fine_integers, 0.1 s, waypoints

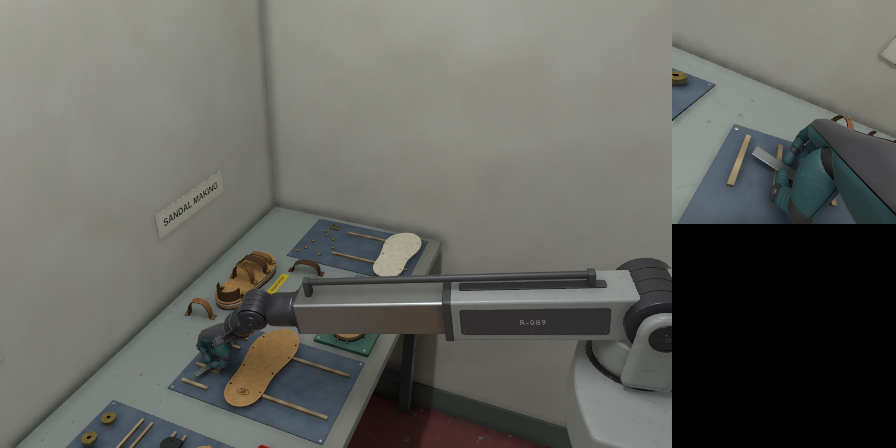R 904 172 815, 6 21 -98, 96 -29 0, 0, tips 18 36 104, 19 59 104, 6 33 78, -8 29 71, -17 31 62. Base. Camera 262 911 1758, 34 -79 -51, -92 -40 0
90420,17241,81511,-24041,-17913,-2567,0,1800,3608,10395,1881,5858,10392,648,3269,7764,-818,2919,7064,-1714,3077,6231,0,0,0

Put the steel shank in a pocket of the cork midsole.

89502,16844,84511,-24125,-17922,-2530,14,1777,3714,10279,1921,5555,10206,642,3258,7754,-836,2896,6955,-1666,3122,6283,71,-28,9
